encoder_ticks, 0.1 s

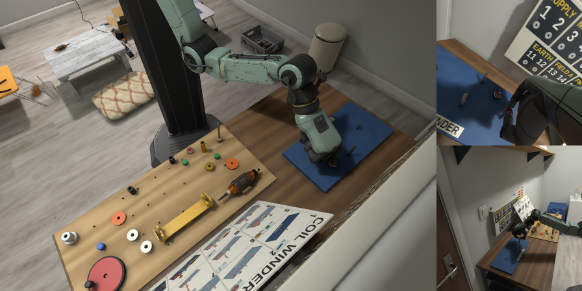R joints -36 22 90 -9 -76 15, 611 366 55, 0 0 -100, 94 34 0, 7, tips 22 36 129, 24 73 131, 8 52 81, -13 50 73. Torso joints 697. Base. Camera 902 35 673, -54 9 -84, 23 97 -5
1640,2304,3069,1940,1179,2219,7,22,36,129,24,73,131,8,52,81,-13,50,73,697,0,0,2048

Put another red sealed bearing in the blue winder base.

1640,2301,3062,1939,1188,2221,0,22,39,128,25,69,129,8,52,81,-13,50,72,697,0,0,2048
